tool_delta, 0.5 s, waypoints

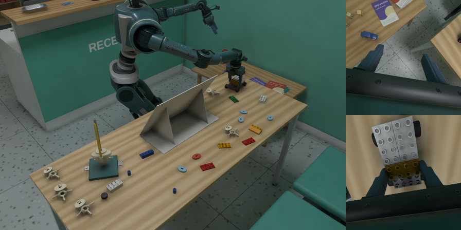R 401 956 1660, 13 98 14, 77 -1 -63, 62. L 310 769 2074, 53 85 -8, -15 -1 -99, 78. Base. Camera 1006, 0 59 80, 100 0 0

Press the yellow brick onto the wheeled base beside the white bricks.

R492500500501497500490 L501500503500499500500 B500500500
